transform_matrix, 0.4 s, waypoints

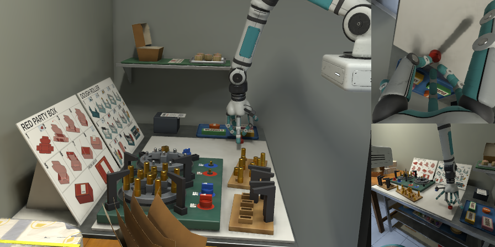R 427 -345 58, -8 -19 -98, 93 -37 -1, 19, tips 0 -18 147, 113 -37 129, 10 14 146, -10 14 147, -113 -36 129. Base. Camera 497 1464 525, 9 -97 -24, -100 -9 2
matrix: 0.359 0.930 -0.082 0.427 0.910 -0.368 -0.192 -0.345 -0.209 -0.006 -0.978 0.058; gripper: 0.019; thumb: 0.000 -0.018 0.147; index: 0.113 -0.037 0.129; middle: 0.010 0.014 0.146; ring: -0.010 0.014 0.147; little: -0.113 -0.036 0.129
base: 0.000 0.000 0.000

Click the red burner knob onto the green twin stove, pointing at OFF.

matrix: 0.361 0.930 -0.074 0.427 0.910 -0.368 -0.192 -0.346 -0.206 0.001 -0.979 0.042; gripper: 0.012; thumb: 0.000 -0.013 0.147; index: 0.114 -0.037 0.128; middle: 0.007 0.010 0.146; ring: -0.007 0.010 0.147; little: -0.113 -0.036 0.130
